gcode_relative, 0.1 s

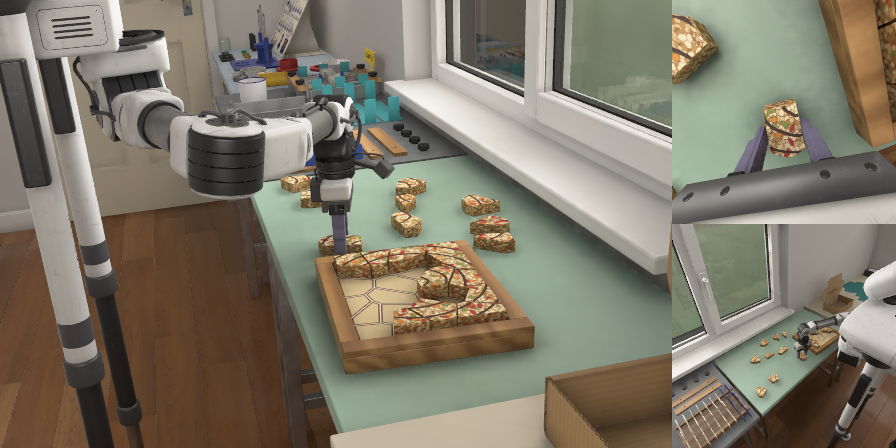R 555 -36 21, 0 0 -100, -27 -96 0, 45. Base. Camera 321 -1262 542, 17 92 -37, 98 -21 -7

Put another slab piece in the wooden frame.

G91 G1 X0.0 Y0.0 Z7.0 A0.0 B0.0 C0.0 S43.2
